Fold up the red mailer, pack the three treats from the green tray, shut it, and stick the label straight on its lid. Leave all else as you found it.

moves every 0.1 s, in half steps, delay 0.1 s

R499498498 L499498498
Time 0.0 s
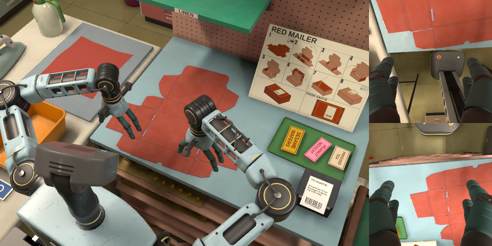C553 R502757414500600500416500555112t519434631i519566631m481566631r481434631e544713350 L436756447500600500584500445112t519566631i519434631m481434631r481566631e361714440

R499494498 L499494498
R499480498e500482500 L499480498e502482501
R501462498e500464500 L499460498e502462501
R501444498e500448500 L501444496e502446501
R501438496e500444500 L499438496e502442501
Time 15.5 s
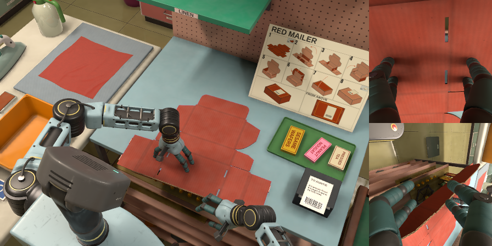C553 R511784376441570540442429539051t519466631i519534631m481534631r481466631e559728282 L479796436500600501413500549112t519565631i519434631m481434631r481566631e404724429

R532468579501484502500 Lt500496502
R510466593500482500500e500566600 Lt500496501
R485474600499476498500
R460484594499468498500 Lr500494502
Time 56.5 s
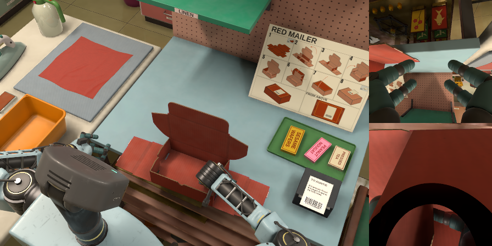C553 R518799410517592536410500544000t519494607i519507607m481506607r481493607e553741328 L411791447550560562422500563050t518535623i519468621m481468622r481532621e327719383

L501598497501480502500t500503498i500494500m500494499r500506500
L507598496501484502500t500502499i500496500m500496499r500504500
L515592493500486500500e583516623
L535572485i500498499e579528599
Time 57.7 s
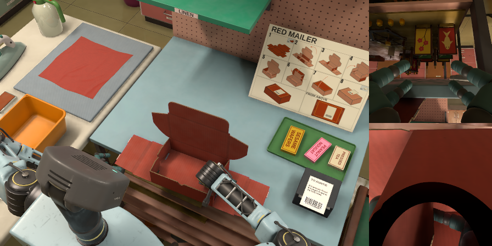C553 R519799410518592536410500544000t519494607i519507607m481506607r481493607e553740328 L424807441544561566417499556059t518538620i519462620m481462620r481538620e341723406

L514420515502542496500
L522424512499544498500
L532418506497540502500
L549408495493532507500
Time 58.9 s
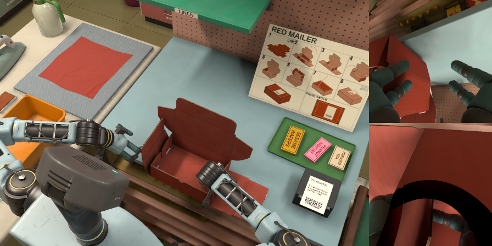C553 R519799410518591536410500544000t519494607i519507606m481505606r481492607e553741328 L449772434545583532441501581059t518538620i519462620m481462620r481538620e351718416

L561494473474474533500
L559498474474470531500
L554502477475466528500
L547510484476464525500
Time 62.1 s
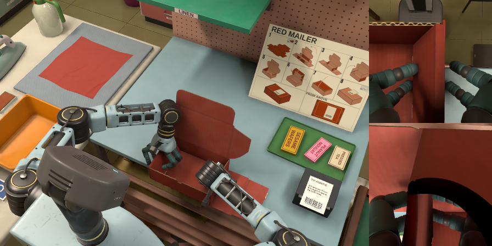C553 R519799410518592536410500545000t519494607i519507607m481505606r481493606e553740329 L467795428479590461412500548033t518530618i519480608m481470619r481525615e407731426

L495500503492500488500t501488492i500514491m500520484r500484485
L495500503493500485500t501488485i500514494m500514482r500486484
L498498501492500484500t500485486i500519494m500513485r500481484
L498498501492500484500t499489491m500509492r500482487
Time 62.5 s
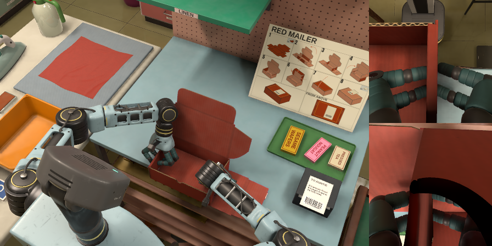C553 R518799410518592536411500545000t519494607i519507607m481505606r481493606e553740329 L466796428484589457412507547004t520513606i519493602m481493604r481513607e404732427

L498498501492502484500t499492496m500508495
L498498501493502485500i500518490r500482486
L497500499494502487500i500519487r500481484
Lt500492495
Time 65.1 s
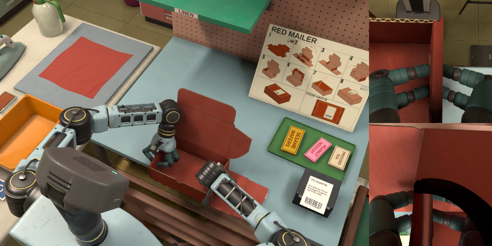C553 R519799410518592536411500545000t519494607i519507607m481505606r481493606e553741329 L466796429477590462412498548004t519515609i519494608m481490607r481514609e409730426

L500510500496502498500t500499499i500502499r500497498
L501504502t500499500i500500499m500501500r500500499
L501500502494502499500t500502500i500498500m500498500r500502500
L501500502494502499500t500504500i500496500m500496500r500504500
L501504502t500508500i500487501m500491501r500507500
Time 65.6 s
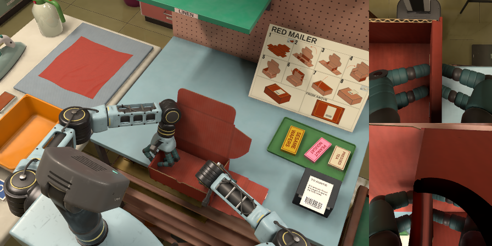C553 R519799410518592536411500545000t519494607i519507607m481505606r481493606e553741329 L466796429478590462413499549009t519517609i519492608m481488607r481517610e408730426

L500514500t500507500i500485500r500507499
L500524500t500502500i500485499m500494501r500503499
L497532499i500493500m500496501
L497534499t500498500i500499501m500497502r500499500
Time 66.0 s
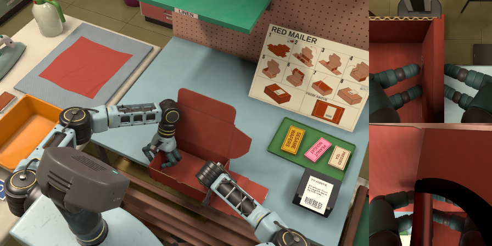C553 R519799410518592536411500545000t519494607i519507607m481505606r481493606e553741329 L467797429479590462413500549029t519522609i519476608m481480608r481522609e408731426

Li500502501m500497502
L493520500
L489508502t500499499i500501499m500502499r500498499
L491498501t500497499i500503498m500505498r500495498
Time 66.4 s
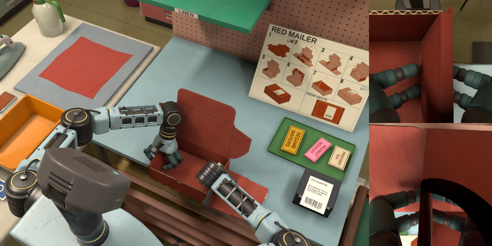C553 R519799410518592536410500545000t519494607i519507607m481505606r481493606e553741329 L468798429478591464414499550027t519521609i519478609m481478609r481522609e409731426

L491488501t500496498i500505497m500507497r500494497
L492486503i500504498m500505497
Lt500498499i500502500m500503499r500496498
Lt500499500i500499501m500500501r500498499
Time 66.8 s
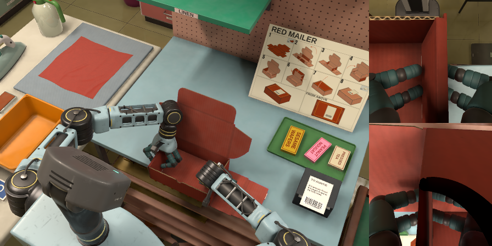C553 R519799410518592536410500544000t519494607i519507607m481505606r481493606e553741329 L467796429477590462414499550020t519518607i519482607m481482607r481518608e409731426

L498498501i500498501r500500501
Lt500501501i500497501
Lr500501501
Lm500501499
L497500502t500498499i500503499m500504498r500497498
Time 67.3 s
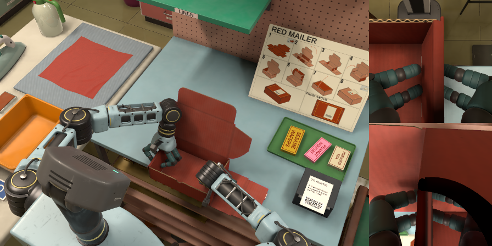C553 R519799410518592536410500544000t519494607i519507607m481505606r481493606e553741329 L467796429478589461413500549023t519519608i519479608m481481609r481519609e408731426

L495498503t500496497i500507496m500508495r500493495
Lt500493495i500511493m500512492r500489492
L497498502t500493495i500511493m500512491r500489492
Lt500498498i500503499m500504497r500496497
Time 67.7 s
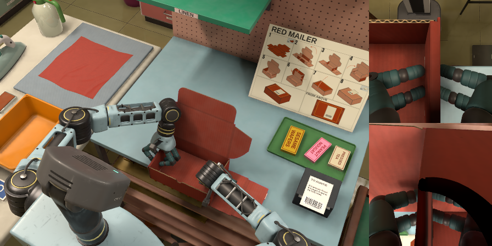C553 R519799410518592536410500544000t519494607i519507607m481505606r481493606e553741329 L466796430478589461413500549009t519514606i519488603m481488605r481513605e408731426

Lt500495498i500503501m500506498r500493497
L500500500496500493500t500495497i500504500m500507497r500491495
L500500500491500487500r500491495
L502502499488500481500i500504498m500507496r500491494
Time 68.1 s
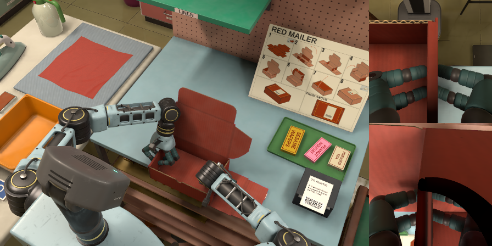C553 R519799410518592536410500544000t519494607i519507607m481505606r481493606e553741329 L466796430480589459413503549005t519512606i519490604m481491605r481512606e407731427

L502500499489500479500t500496497i500506496m500507495r500490493
L502500499489500479500t500495497i500507495m500508494r500489492
L502500499490500480500t500495496i500508494m500508493r500488491
Li500509493
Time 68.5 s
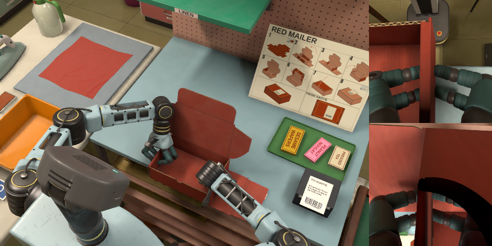C553 R519799410518592536410500544000t519494607i519507607m481505606r481493606e553741329 L466796429490588454414516548004t519510605i519489605m481492605r481512606e402733427

L502500499497502495500t500496497
L502500499504502507500i500510492m500508493
L500500500510502520500e531484500
L500500500517502530500
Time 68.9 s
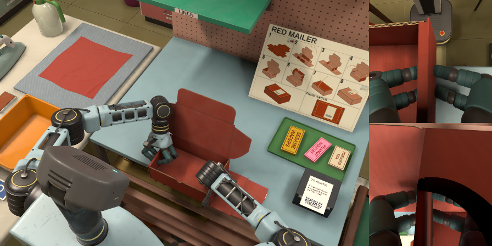C553 R518799410518592536410500545000t519494607i519507607m481505606r481493606e553741329 L466796430489588454413514548004t519510605i519489604m481492605r481511605e403732427

L499500498519502533500
L500500500516502525500
Li500508494r500489492
hold
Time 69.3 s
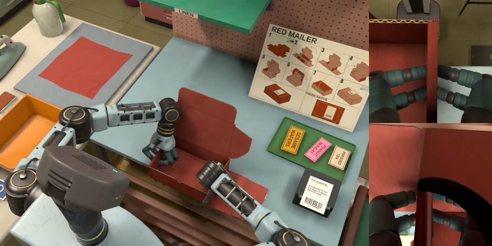C553 R519799410518592536410500545000t519494607i519507607m481505606r481493606e553740329 L466796430476589462413497549003t519511606i519491603m481491605r481511606e409730426

Li500507495
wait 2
L500502500499500503500t500497498i500503497m500505497r500493494
L500504500500502504500t500499500i500501499m500502499r500495496
L500512500t500500501i500499500m500501500r500497497
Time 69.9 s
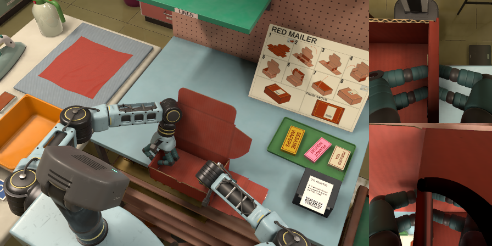C553 R519799410518592536410500545000t519494607i519507607m481505606r481493606e553740329 L466796430475589463413496549004t519511606i519491603m481491605r481511606e409730426

L500522500t500501501i500498501m500500501r500498499
L500530500t500502501m500499501r500499499
L500536500499500503500i500498502m500498502r500500499
L499534498i500497503m500499501r500501501
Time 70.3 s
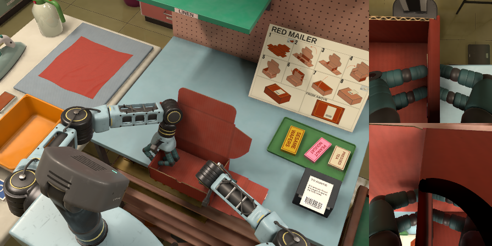C553 R519799410518592536410500545000t519494607i519507607m481505606r481493606e553740329 L466797430475590465413495550008t519513607i519489604m481489606r481512606e410730426

Li500497503m500499501
R502502503500500500500 L502502503498500501500t500498500i500499502m500501500r500498501
hold
Li500501500
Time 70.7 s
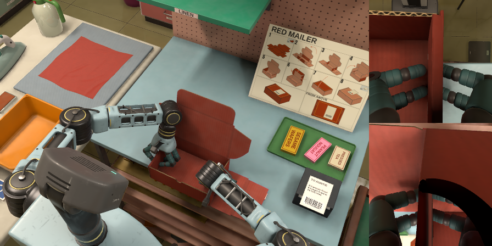C553 R519799410518592535411500545000t519494607i519507607m481505606r481493606e553740329 L466797431477592468413495549011t519514608i519487607m481489607r481513607e408730427

Lt500498499m500502500r500497499
Li500502500
R497506499 Lt500498499i500501500
R496512498
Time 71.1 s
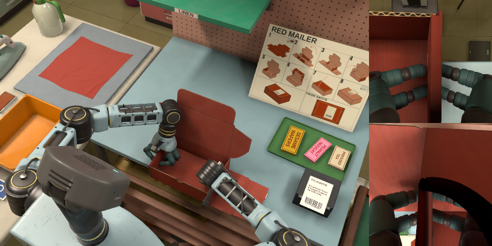C553 R519799410518592536411500545000t519494607i519507607m481505606r481493606e553740329 L467797431476591467413495550009t519513608i519488607m481489607r481513608e409730426

R493520497503498501500
hold
R495520496
hold
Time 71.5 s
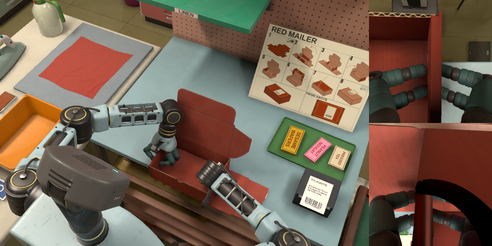C553 R519799411517591536410499545000t519495607i519507607m481505606r481493606e553741329 L467797431476591467413495550009t519513608i519488607m481489607r481513608e409730426

R496520498502498499500
Lm500501500
hold
hold
L496500493488500500500t500497499i500501500m500502499r500496498
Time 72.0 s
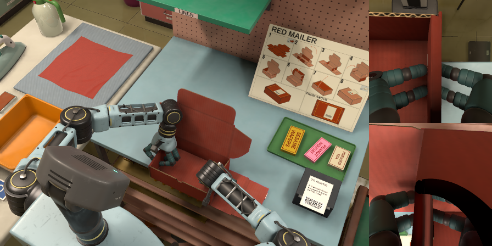C553 R519799411517592536410499544000t519495607i519507607m481506606r481493606e553741329 L467797431476591467413495550009t519513608i519488607m481489608r481513608e409730426

L494496490481500500500t500495497i500505497m500506496r500492495
L494496490480500494500t500492494i500509493m500511492r500488491
L496498493482498490500t500492494m500511492r500488491
Lr500488490
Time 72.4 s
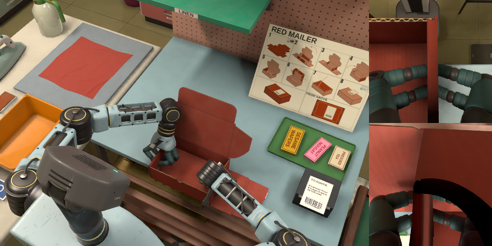C553 R519799411517592536410499544000t519495607i519507607m481506606r481493606e553741329 L466796430478589460414501550004t519511608i519491606m481492607r481512608e408731426

Li500507495m500508493
L496502498497500507500
L496504498502500515500
L497510499505500518500i500508494
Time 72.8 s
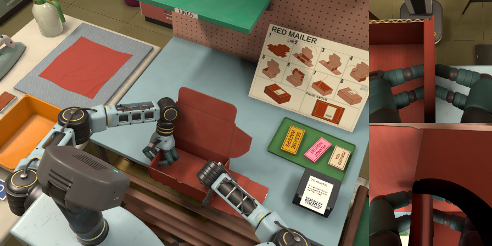C553 R518799411517592536410499544000t519495607i519507607m481506606r481493606e553741329 L466796430478589460413501550004t519510608i519490606m481491607r481511607e408731426

R498520497 L498518497505500516500
L498522497
L498524497
L498524497r500490492
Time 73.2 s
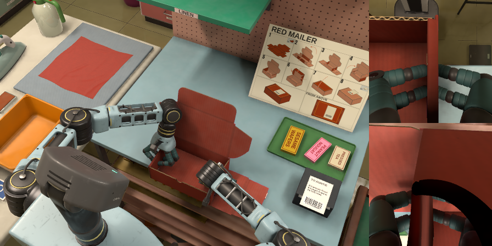C553 R518799411517592537410499544000t519495607i519507607m481506606r481493607e553741329 L466796430475590463413496549003t519510607i519491606m481490607r481510607e409731426

hold
hold
L498530497
L498536497t500496497i500505497m500508495r500492494
L498540497i500504498m500507496r500493495
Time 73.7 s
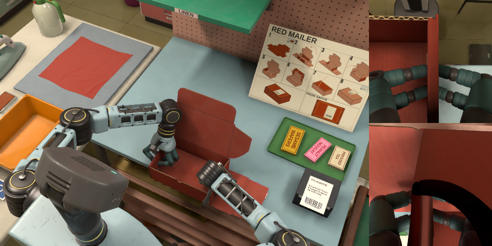C553 R518799411517592537410499544000t519495607i519507607m481506606r481492607e553741329 L466796430476590464413497549003t519510607i519491605m481491606r481510607e409731426

R502502503500500500500 L502502503498500501500m500506496
L503504505498500501500t500496498
hold
hold
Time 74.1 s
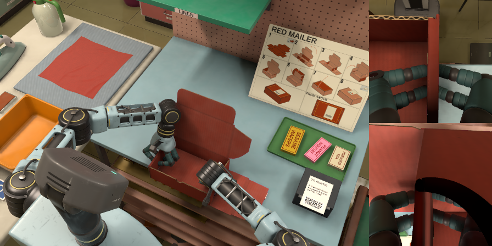C553 R519799411517592536410499544000t519494607i519507607m481506606r481493607e553741329 L466796431478591465413497549004t519511607i519491605m481490607r481511607e408731426

hold
R496512498 Li500503498m500506496r500493495
R494520494503498498500
Lt500497498m500505497r500494496
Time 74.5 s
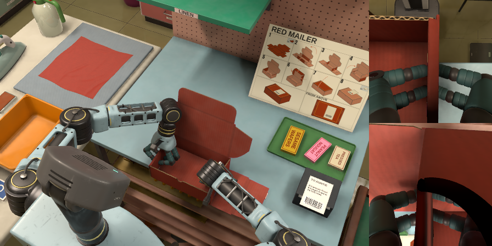C553 R519799411517592536410499544000t519494607i519507607m481506606r481492607e553741329 L466796431477590464413497549004t519511607i519490606m481490607r481511607e409731426

R494520494501498497500
Li500502499
hold
hold
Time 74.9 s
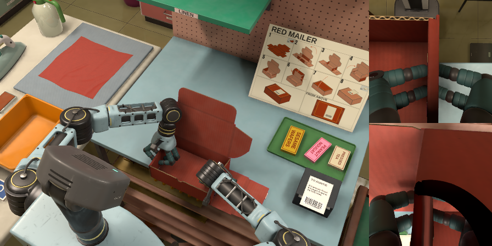C553 R519799411518592536410500544000t519495607i519507607m481506606r481492607e553741329 L466796431477590464413497549005t519511607i519490606m481490607r481511608e409731426

L496502493497500507500m500504497r500495496
L494500490498500511500
L494510490496500512500i500501499r500496497
L495524492t500498498
L496536493m500504498
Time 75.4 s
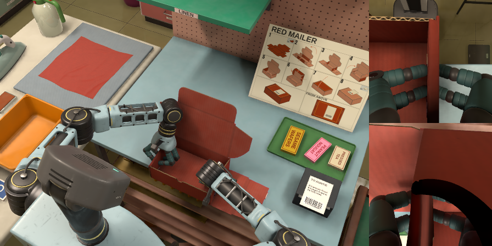C553 R519799411517592536410500544000t519495607i519507607m481506606r481492607e553741329 L466796430474589463413494549005t519511607i519490606m481490607r481511608e410731426

L496546493t500498499i500501500
hold
R502502503500500500500 L499502503498500501500
L500502504498500501500
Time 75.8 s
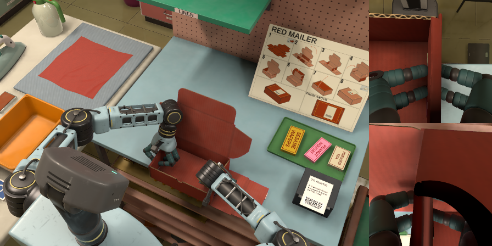C553 R518799411517592536410500544000t519495607i519507607m481506606r481492607e553741329 L466797431475591466413494549005t519512607i519490606m481490606r481511607e409731426

hold
hold
L499504498
R497504499
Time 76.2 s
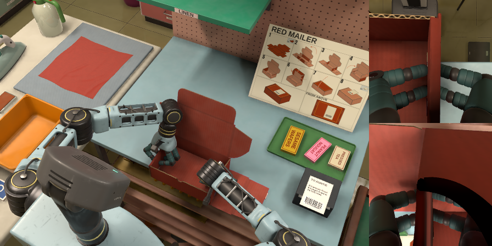C553 R519799411517592536410500544000t519494607i519507607m481506606r481493607e553741329 L466796431475591466413495549006t519512608i519490606m481490607r481511608e409731426

hold
R496510498
R492518495502500499500
R492520495
hold
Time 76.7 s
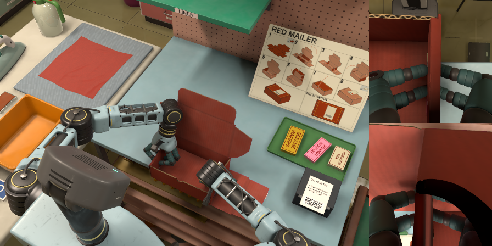C553 R519799411518591537410500544000t519495607i519507607m481506606r481492607e553741329 L466796431475591466413495549006t519512608i519490606m481490607r481511608e409731426

R494520494
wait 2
R497514495
R495510496
R495506496
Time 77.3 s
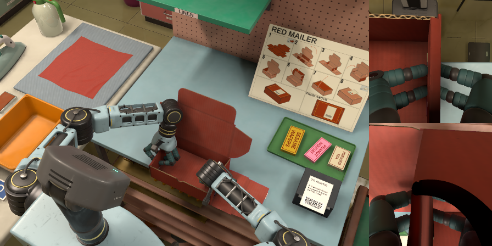C553 R519799411517592536410500544000t519495607i519507607m481506606r481492607e553741329 L466796431475591466413495549006t519512608i519490606m481490607r481511608e409731426

R496504498
hold
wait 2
Rt500507495i500488491m500490493r500511492 L496502493493500504500t500498499m500502499r500497499
R496504498t500506497i500491494m500493496r500509495 L494500490489500505500i500499500r500498499
